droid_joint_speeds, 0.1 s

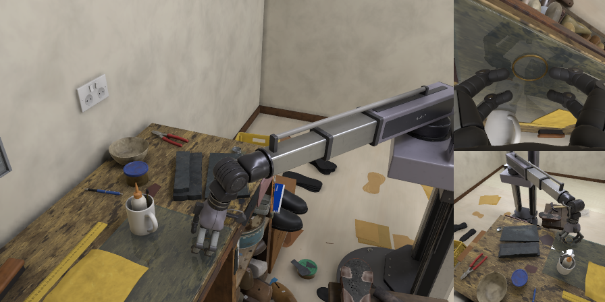R joints -54 170 170 -10 -71 -61, 616 699 15, 32 16 -93, -45 89 0, 50, tips 18 -33 132, 18 33 132, -18 33 132, -18 -33 132. Torso joints 640. Camera 244 1402 822, 32 -78 -54, -93 -38 0

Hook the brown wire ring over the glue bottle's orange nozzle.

[0.00, 0.000, 0.000, 0.00, 0.00, 0.00, 0.73, 0.000, 0.052, -0.001, 0.000, -0.050, -0.005, 0.000, -0.051, -0.001, 0.000, 0.051, -0.001, 0.000]
